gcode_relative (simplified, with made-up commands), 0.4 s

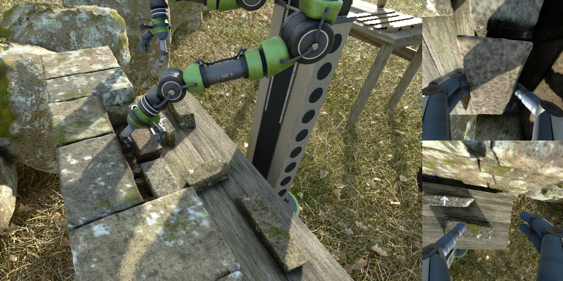R 325 -333 929, 28 -13 -95, 22 -96 19, 94, tips 0 -56 145, 12 55 147, -12 54 147. L 484 23 825, 5 -29 -96, 100 1 5, 63, tips 0 38 145, 12 -42 147, -12 -41 147. Base. Camera 620 675 1389, -38 -65 -65, -88 46 5

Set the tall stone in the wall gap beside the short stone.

T1 G91 G1 X0.0 Y0.0 Z0.0 A0.0 B0.0 C0.0 S93.8
T2 G91 G1 X1.2 Y-0.1 Z-7.3 A0.0 B0.0 C0.0 S47.9
